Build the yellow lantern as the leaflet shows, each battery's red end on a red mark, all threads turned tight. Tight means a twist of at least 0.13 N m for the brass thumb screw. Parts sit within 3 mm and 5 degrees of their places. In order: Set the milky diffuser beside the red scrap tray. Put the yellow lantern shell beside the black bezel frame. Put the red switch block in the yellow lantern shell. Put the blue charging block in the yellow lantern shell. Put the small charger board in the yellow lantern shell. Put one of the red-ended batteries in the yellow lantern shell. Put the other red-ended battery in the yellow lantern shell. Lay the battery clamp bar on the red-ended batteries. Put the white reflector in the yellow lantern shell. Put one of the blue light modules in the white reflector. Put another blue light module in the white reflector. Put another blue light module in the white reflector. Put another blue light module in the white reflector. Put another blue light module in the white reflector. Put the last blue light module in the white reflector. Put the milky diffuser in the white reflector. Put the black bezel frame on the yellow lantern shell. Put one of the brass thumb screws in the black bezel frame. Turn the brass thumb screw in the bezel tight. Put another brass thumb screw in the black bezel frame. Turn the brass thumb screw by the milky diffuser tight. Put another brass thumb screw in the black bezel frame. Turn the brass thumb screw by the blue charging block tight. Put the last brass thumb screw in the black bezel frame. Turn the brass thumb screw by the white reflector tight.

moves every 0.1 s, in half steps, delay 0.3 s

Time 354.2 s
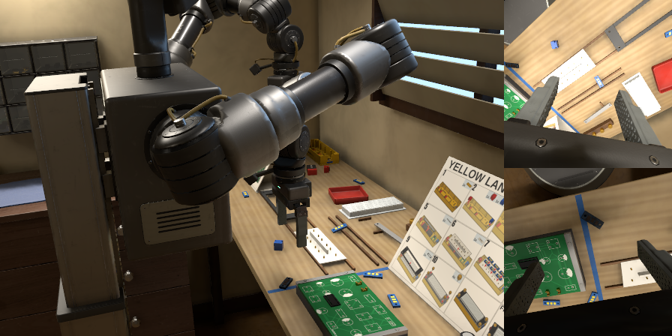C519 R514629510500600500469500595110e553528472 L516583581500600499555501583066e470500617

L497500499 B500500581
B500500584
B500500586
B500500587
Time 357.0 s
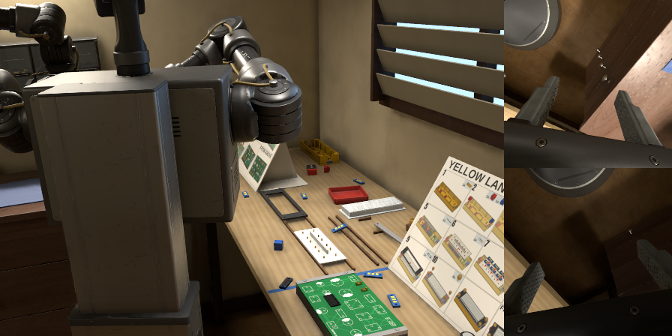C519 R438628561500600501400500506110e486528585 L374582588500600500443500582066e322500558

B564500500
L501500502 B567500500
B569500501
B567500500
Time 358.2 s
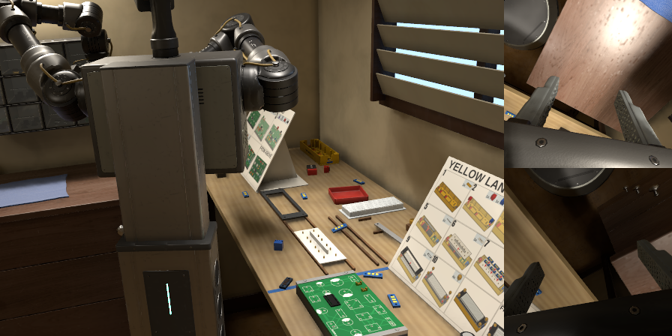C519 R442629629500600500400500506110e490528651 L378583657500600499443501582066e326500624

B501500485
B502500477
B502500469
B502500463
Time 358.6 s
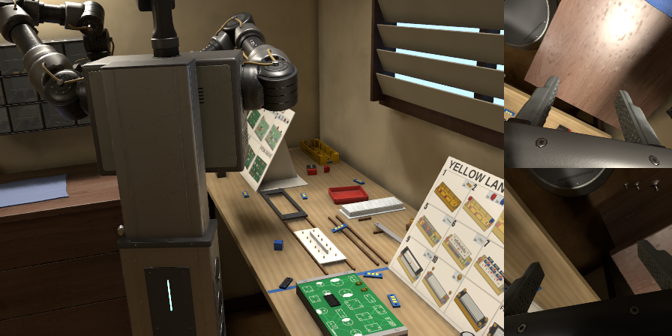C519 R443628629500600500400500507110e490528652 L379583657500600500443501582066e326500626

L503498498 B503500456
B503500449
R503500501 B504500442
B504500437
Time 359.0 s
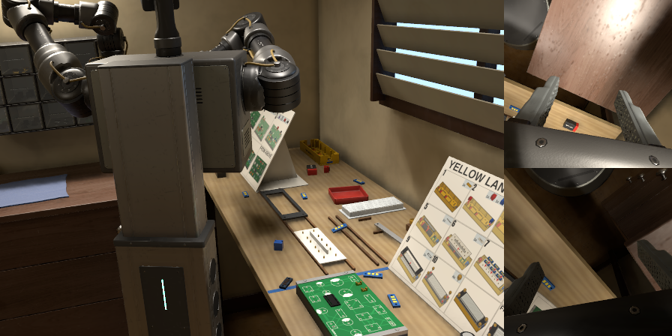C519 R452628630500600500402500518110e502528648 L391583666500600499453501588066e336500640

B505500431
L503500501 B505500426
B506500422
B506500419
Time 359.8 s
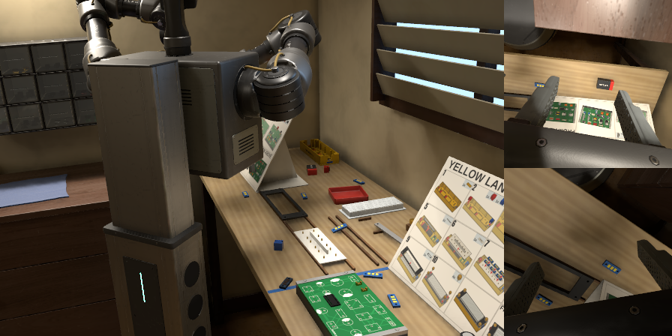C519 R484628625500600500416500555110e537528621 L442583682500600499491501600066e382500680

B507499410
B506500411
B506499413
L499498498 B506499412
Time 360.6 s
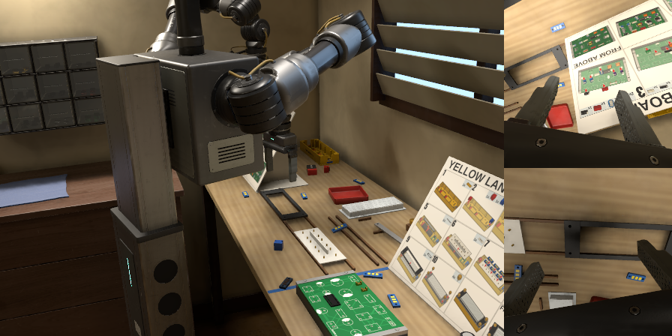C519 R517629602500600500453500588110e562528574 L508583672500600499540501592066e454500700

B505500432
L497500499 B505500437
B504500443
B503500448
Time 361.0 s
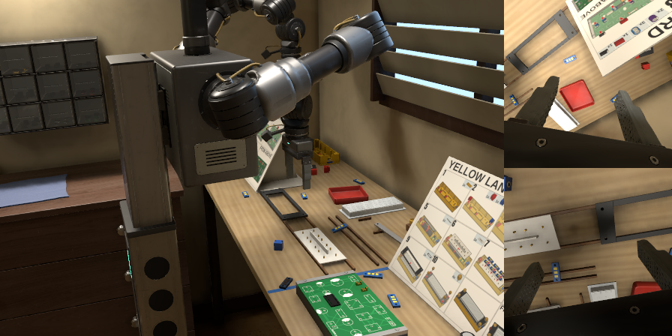C519 R527629590500600500471500596110e564528556 L531583660499600499557501582066e479500698

B503500456
L496498501 B503500462
B502500469
R498500501 B502500477
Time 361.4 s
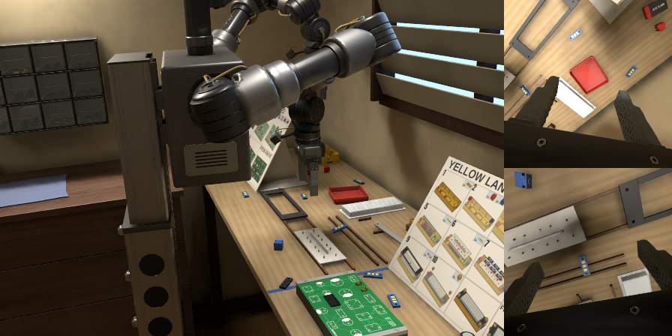C519 R532628577500600500488500599110e563528535 L549583646499600500570501571066e508500691

B501500485
L499500503 B501500493
hold
hold
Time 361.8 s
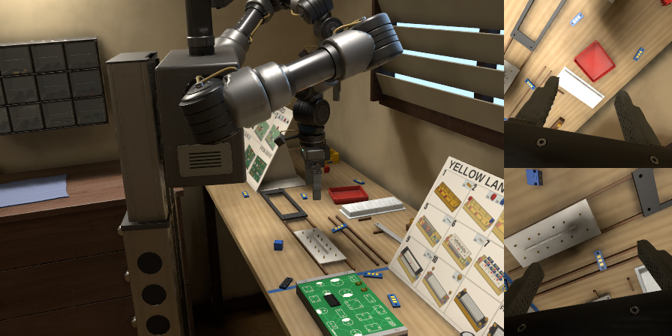C519 R534629572500600500495500600110e562528527 L555583639499600500575501566066e517500687

hold
hold
R503502483500512500500 L502524506500508500493
R507504464500526500500 L506550515500516500479
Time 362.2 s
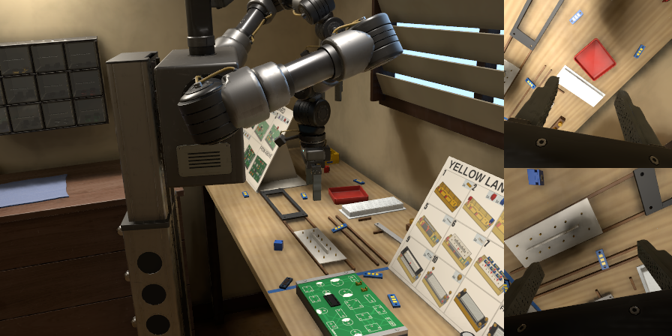C519 R534629571500600500495500600110e562528527 L555583639500600500575501566066e518500687

R513506438500546500500 L508588526500526500500
R517508423500558500500 L513610533500532500467
R520508409500566500500 L515628540500536500500e531576527
R520508406500568500500 L516630548500536500486e526582528
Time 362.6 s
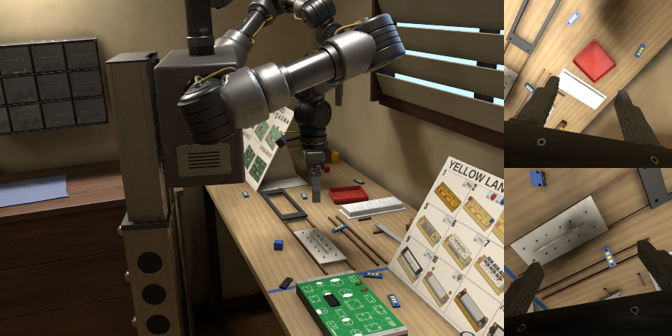C519 R535629567500600500506500600110e563529524 L556588641499600500579501561058e519503688

R519508404500570500500 L515626557501534497500e516596538
R519510404500572500500 L516620569501530497500e503600544
R519510404500570500500 L518608590501522497500e482602551
R519510404498570501500 L517596610500514500500e466586550
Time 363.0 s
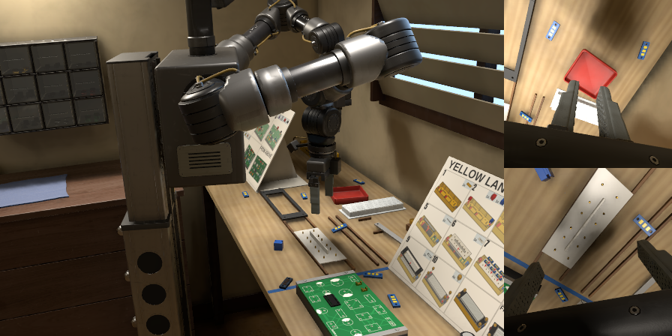C519 R539631549500600500551500586110e568530505 L559614650499600500592501539022e526521695

R519508404498570501500 L509574627
R520508406500570500500 L502554637501502497497e432558554
R519508404500570500500 L492534644501502497500e422552553
R518508405500570500500 L485522648e424540545
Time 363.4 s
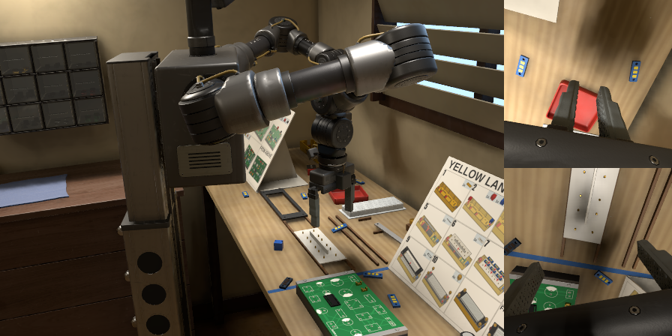C519 R543632531500600500584500554110e568532485 L562633669499600499596502529022e521537704

R518508405500570500500 L481514649502502499500e432524535
R520510406500570500500 L475508648502502499500e436514527
R522510405500570500500e450504396 L474506649502502499500
R520510409498568501500 L475502648502502499500e458520517
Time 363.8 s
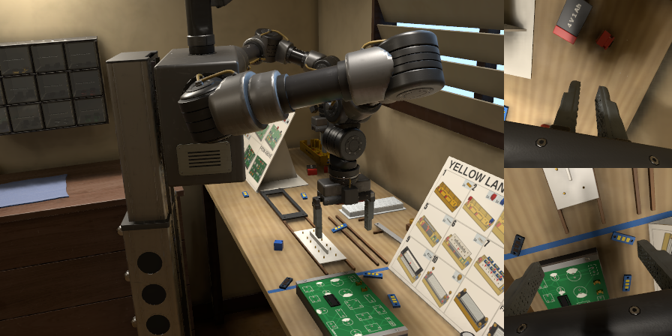C519 R546634516500600500599500517110e565533469 L560638692499600499596501527019e510544711

R517506415498560501500 L475502648502502499500
R513506428498552501500e452520419 L472506647500502500500
R510504447500540500500e460526438 L476512635500502500500
R507504464500528500500e472524459 L480518613502502499500e520522494
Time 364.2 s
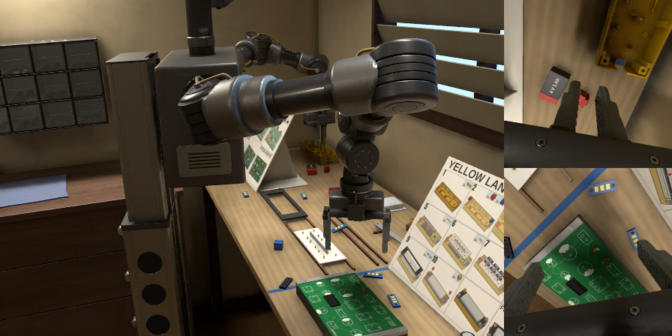C519 R550636498500600500596500472110e556534449 L556639719500600500597500526019e500546715

R505502479e485514481 L488526578502502499500
L493530543
R500500500499500498500 L500522517
hold
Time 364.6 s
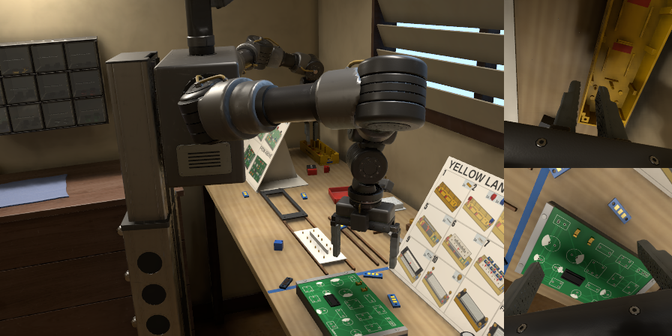C519 R551637488499600500586501449110e548538435 L550643744499600499597501524019e502551715

hold
L503498498
hold
L503508498
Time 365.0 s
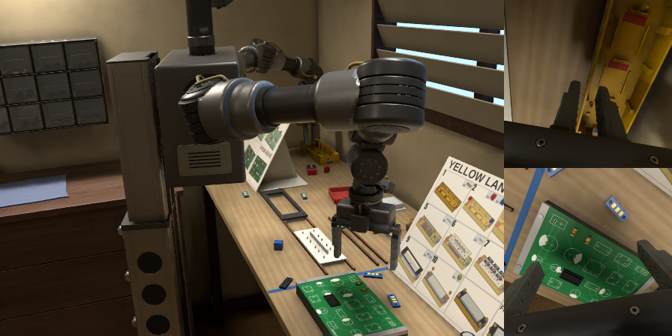C519 R551637488500600500586500449110e548538435 L550646746500600499597500524019e504553714

L503526498
L502542499e509530496
L500548500e509536496
L500544500
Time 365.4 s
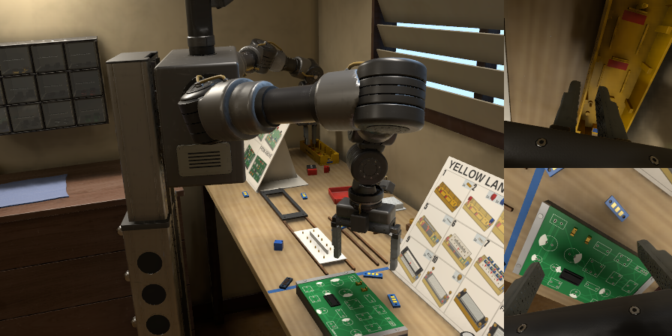C519 R551637488500600500586500449110e548538435 L551647746500600500597500524019e504553714

L500530500
L500516500
L500506500
hold
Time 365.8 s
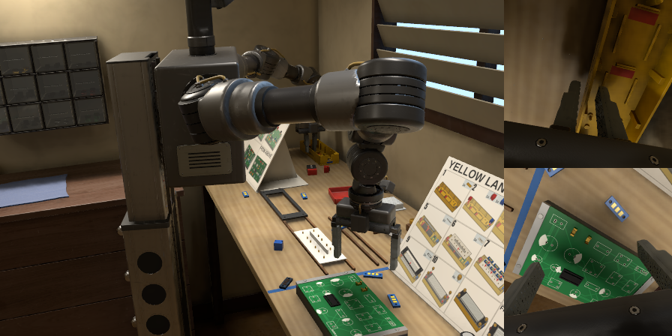C519 R551637488500600500586500449110e548539435 L551655746500600499597500524019e506559713

hold
hold
hold
hold
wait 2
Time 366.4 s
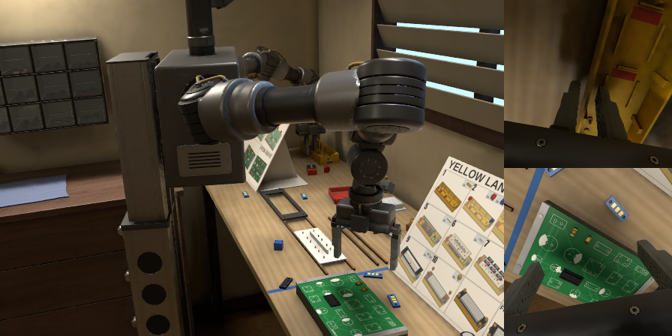C519 R551637488500600500586500449110e548539435 L551657746500600500597500524019e506560713

L500498500500500500481
hold
hold
L499500498
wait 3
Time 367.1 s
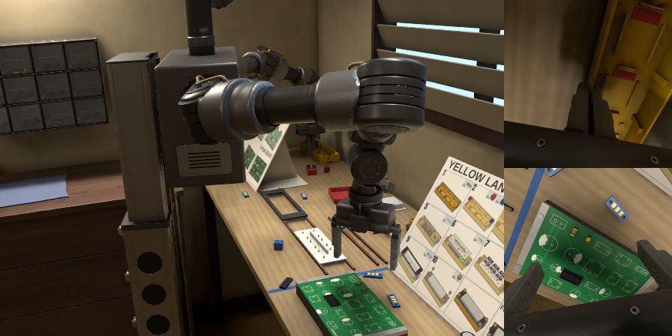C519 R551637488500600500586500449110e548539435 L551656746500600500597500524002e506560713

L502500499
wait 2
L502474499
L502446496
L505414489
L505404472
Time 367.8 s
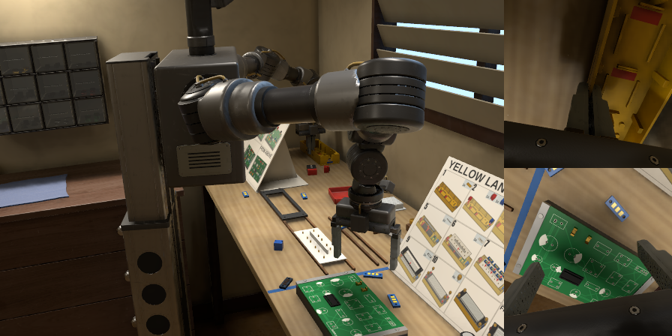C519 R551637488500600500586500449110e548539435 L551656746500600499597500524002e506559713

L515420434
L525450395
L535478367
L536492359e511490495
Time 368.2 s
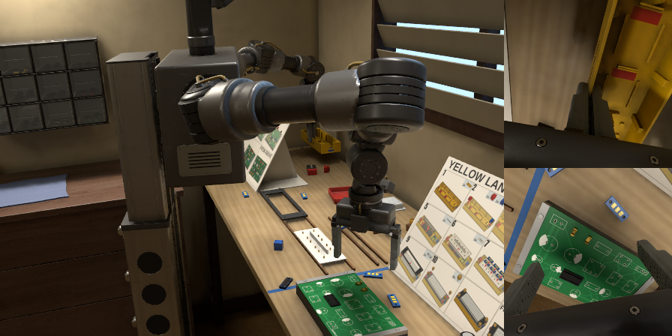C519 R551637488500600500586500449110e548538435 L552640741500600500597500524002e501552715

L537498353e528492491
L535500350e542490483
L531500350e550486481
L526502351e558482475
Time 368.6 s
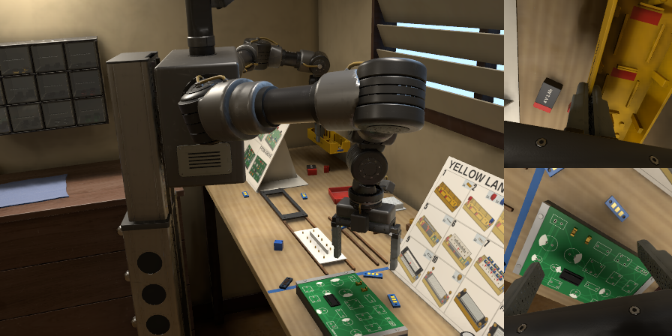C519 R551637488500600500586500449110e548539435 L558637719500600500597500524002e500551715

L520500348e567484466
L514500347e574490459
L509498346e576494455
R500498500 L506498346e584496445
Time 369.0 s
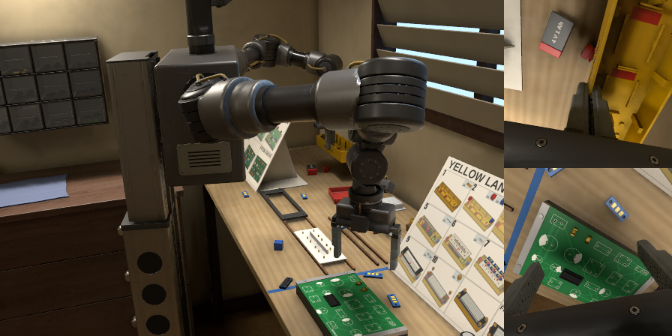C519 R551637488500600500586500449110e548538435 L564638689500600500597500524002e512547710

L501500346e586496438
L500502347500502500500e595484423
L499500346e597478412
R499500498 L499498346e599482396
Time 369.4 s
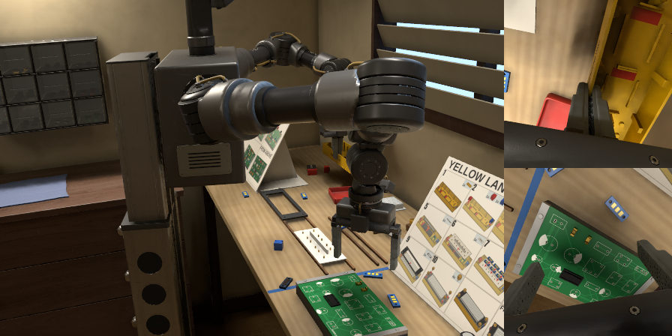C519 R551637488500600500586500449110e548538435 L565637664500600500597500524002e523547704

L498498349e589494396
L499500350e585500384
L499500350e578502374
L499498350e570502372
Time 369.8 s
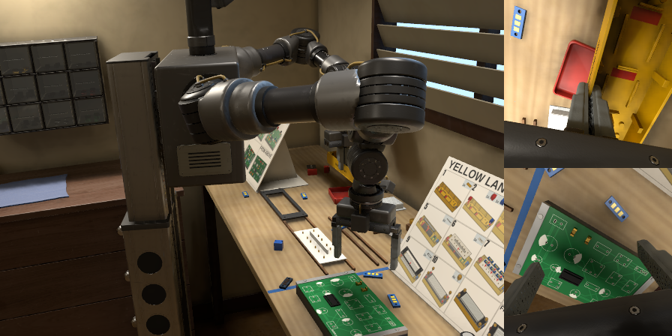C519 R551637488500600500586500449110e548538435 L565637633500600501597500523002e545543683

L499500350e560504364
L501498349e550492357
L501500349e538480350
L499498353e526482354
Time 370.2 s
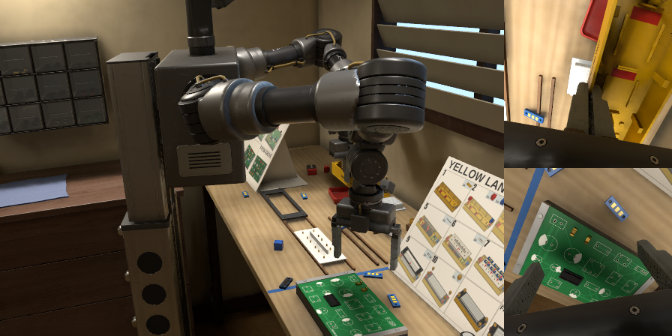C519 R551637488500600500586500449110e548538435 L565638608500600501597500523002e556544665

L498498366
L499498385
L499498413
L500498440
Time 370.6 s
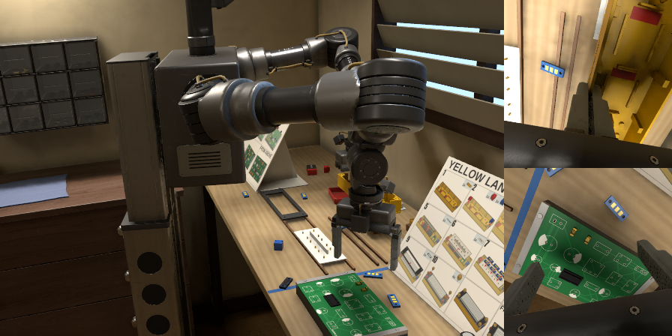C519 R551637488500600500586500449110e548539435 L565638580499600501597500523002e564542638

L501498470
hold
L499498498
hold
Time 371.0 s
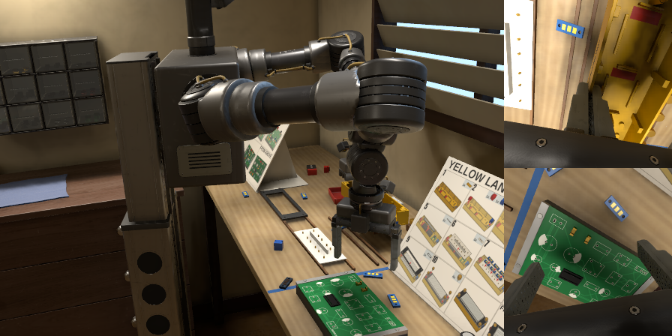C519 R551637488500600500586500449110e548538435 L565638564500600500597500523002e564543619

hold
hold
hold
L499500503
hold
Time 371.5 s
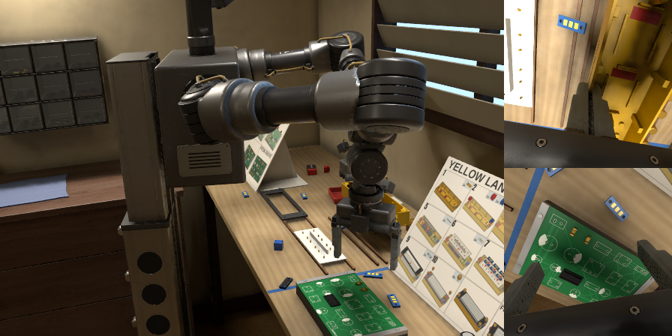C519 R551637488500600500586500449110e548538435 L565638564500600500597500523002e564543619

hold
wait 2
B497500506
B492500518
R499498503 L499498503 B486500533
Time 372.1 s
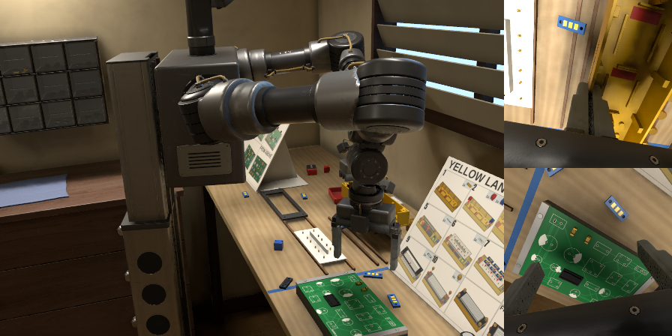C519 R551637488500600500586500449110e548538435 L565638564500600500597500523002e564543619

B481499547
R499498506 L496496505499498498500 B476499559
B473498567
L498498501 B470498574
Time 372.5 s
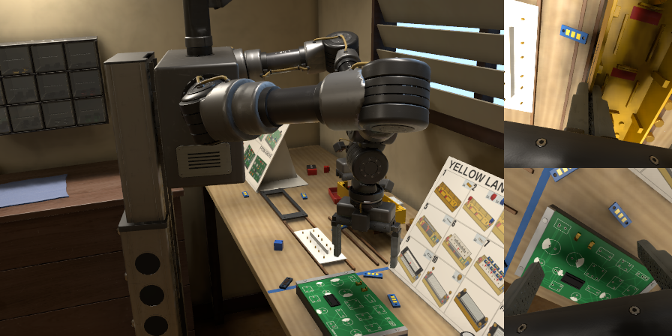C519 R552637494500600500589500455110e553538443 L561638570499600500596500529002e554543627

B468498578
B466497580
R498498501 B467497579
R498498501 L498498501 B469498575
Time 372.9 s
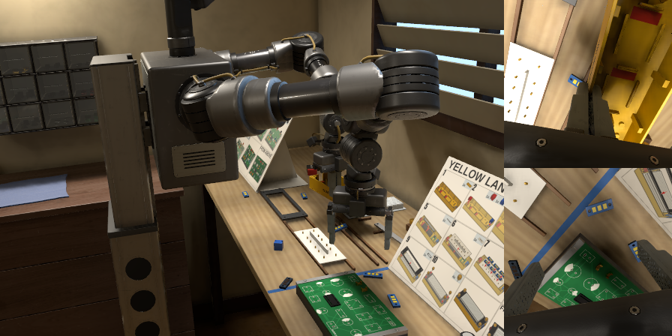C519 R552637513500600500596500473110e563539463 L546638590500600500588500548002e526543645

B471498568
B474498562
B478499552
B484499539
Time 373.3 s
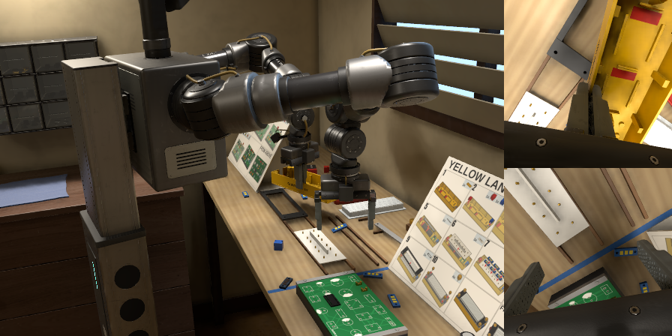C519 R546636534500600500600500495110e568538487 L523638607500600500575500566002e493543656

R501500497 L502500499 B489499526
L505500497 B495499514
R502502496
hold
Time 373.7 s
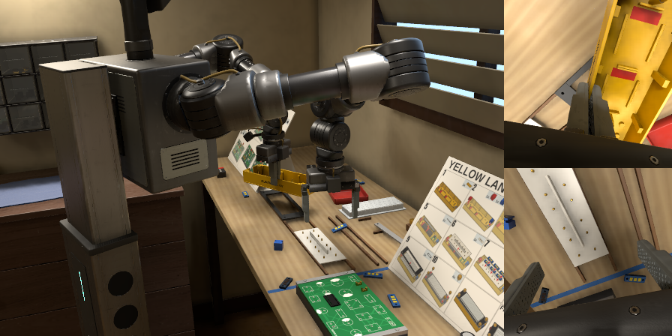C519 R541636545500600500600500509110e569538501 L508638615500600500565500576002e474543660

hold
hold
hold
L485500493500510500500 B500500500
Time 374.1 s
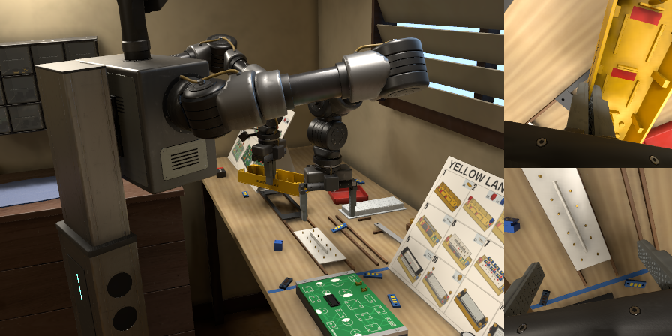C519 R541637546500600500599500510110e569539501 L507638615500600500564500577002e473543659

L468500485500524500500
L445502472500540500500
L427502465500552500500
L417504460500560500500
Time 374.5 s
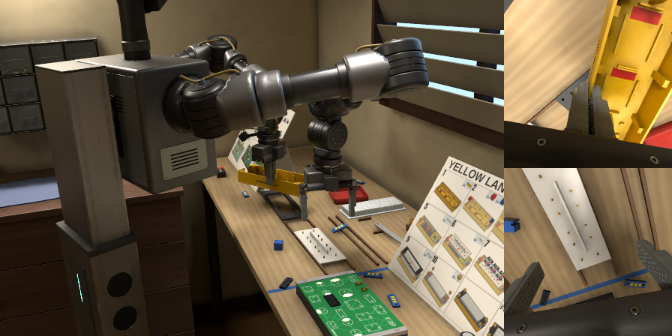C519 R540637546500600500599500510110e569539501 L506638615500600500565500576002e473543659

L417508460500560500500
L427522465501552502500
L445540472501540502500e515530480
L468554485500522500500e511542485
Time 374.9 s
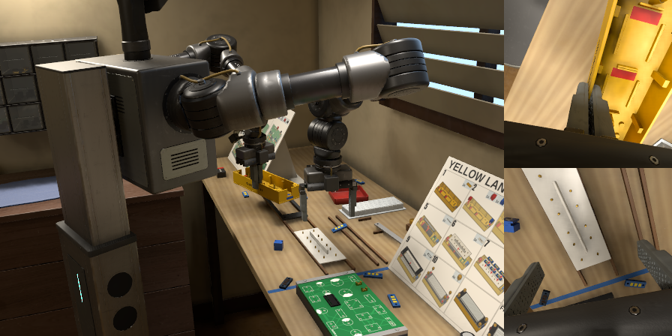C519 R540637546500600500599500510110e569539501 L492639608500600500588500548002e473543659

L487558495e508546490
L498550501
L501540502
L500524500
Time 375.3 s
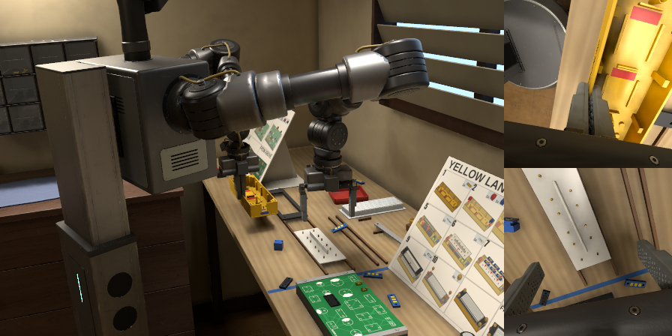C519 R540637546500600500599500510110e569539501 L483645604500600500596500527002e475548657

hold
hold
hold
L500500500
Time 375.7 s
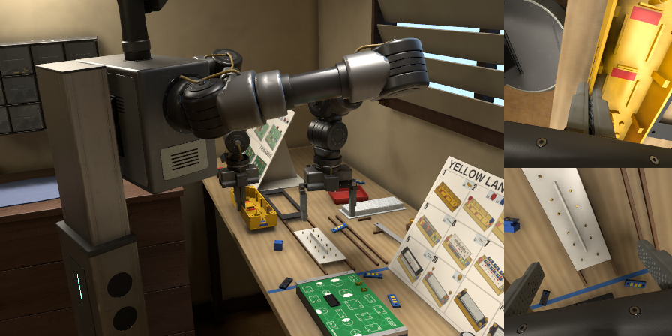C519 R540637546500600500599500510110e569539501 L483653604500600500596500527002e476555657

L500506500
L500510500
L500512500501500497500
L500510500
L500508500
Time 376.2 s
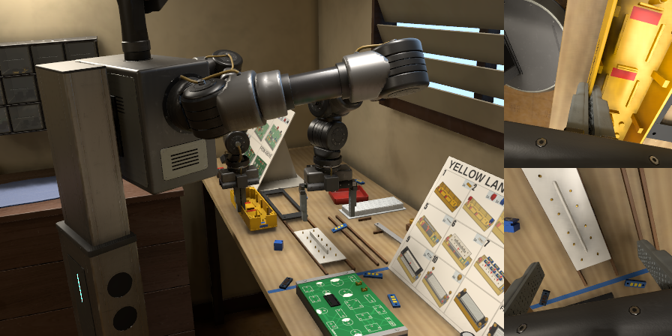C519 R540637546500600500599500510110e569539501 L483654604500600500596500527002e476556657

hold
L500502500
hold
hold
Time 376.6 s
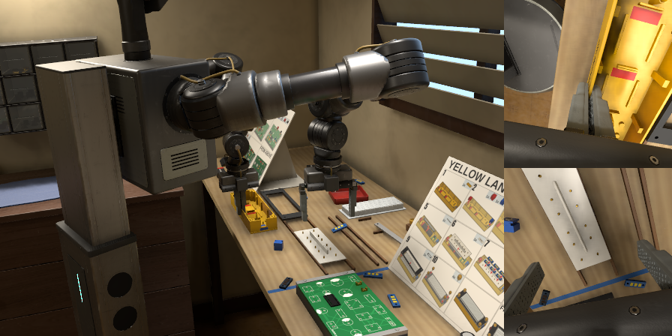C519 R540637546500600500599500510110e569539501 L483656604501600500596499527002e476558656

L500502500
hold
L500504500
L500498500
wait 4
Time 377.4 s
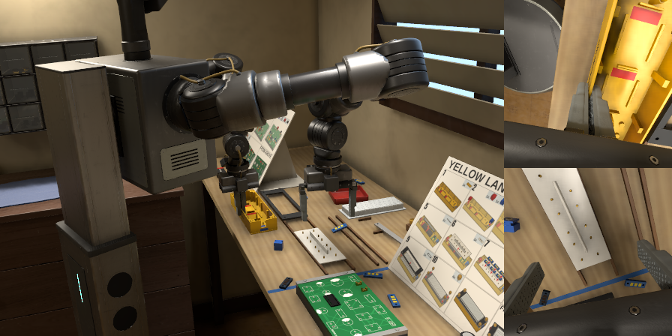C519 R540637546500600500599500510110e569539501 L483656604501600500596499527002e476558656

hold
L500500500500500500510
L500500500500500500509
hold
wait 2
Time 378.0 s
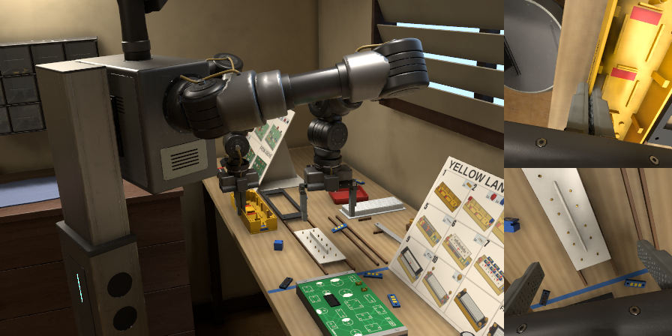C519 R540637546500600500599500510110e569539501 L483656604501600500596499527012e476558656

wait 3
L500478500
L500456500
L500434500
L499428498
L500436500
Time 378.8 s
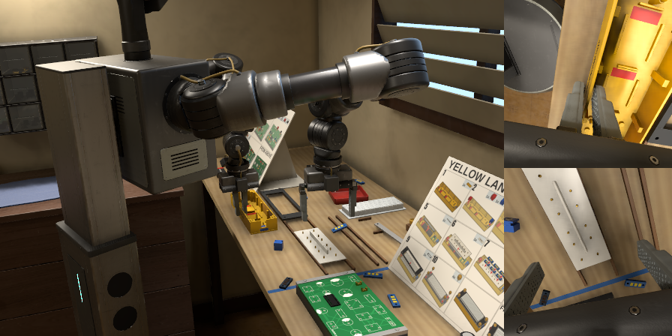C519 R540637546500600500599500510110e569539501 L483656604501600500596499527011e476557657

L500454500
L498476501
hold
hold
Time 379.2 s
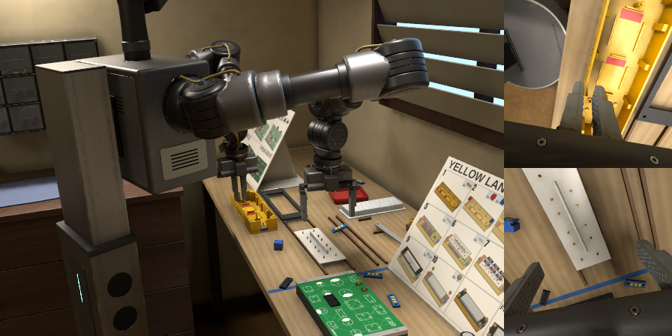C519 R540637546500600500599500510110e569539501 L483642604501600500596499527011e475545657

hold
B502500496
B507500484
B515500466
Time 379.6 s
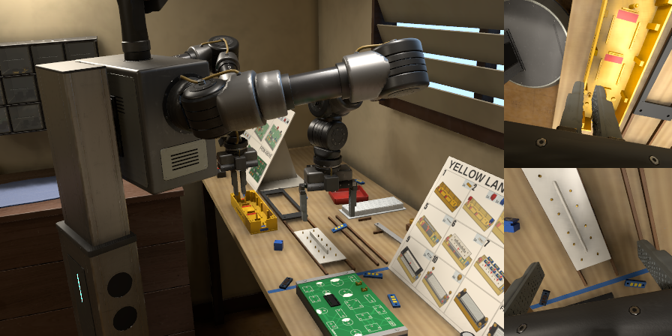C519 R540637546500600500599500510110e569539501 L483640604501600500596499527011e474544658

R503502498 L504500499 B522499449
L506502498 B528498437
L505500497501502502500 B531498432
L501500497 B531498433
